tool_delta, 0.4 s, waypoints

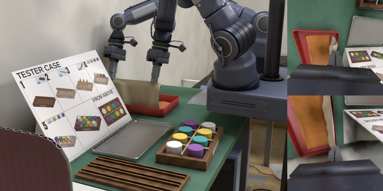R -136 333 1410, -13 95 -27, -42 -30 -85, 2. L 36 334 1325, -19 97 -15, -43 -22 -88, 2. Base. Camera 472, -1 28 96, 100 2 0

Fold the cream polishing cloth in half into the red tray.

R500477513500500500503 L501478515500500500503 B500500500
